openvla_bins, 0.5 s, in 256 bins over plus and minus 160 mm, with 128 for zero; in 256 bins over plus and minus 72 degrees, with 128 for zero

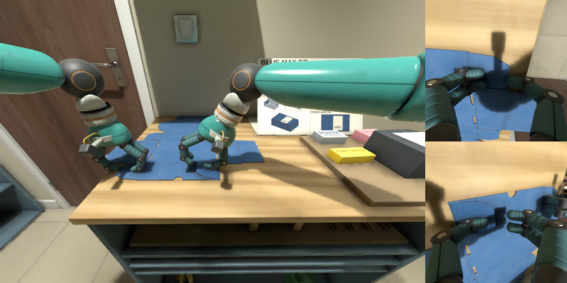R -41 63 386, -47 76 46, -88 -40 -24, 28, tips 0 -21 130, 12 24 131, -12 24 131. L -240 78 399, 6 85 53, -100 6 2, 33, tips 0 25 130, 12 -27 131, -12 -24 130. Base. Head 0 31. Camera 276, 0 -85 -52

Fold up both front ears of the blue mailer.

144 109 117 128 128 129 71 128 125 128 128 128 128 128 128 128 126 128 128 128 129 126 32 128 127 128 128 130 128 128 128 128 128 128 128 128 128
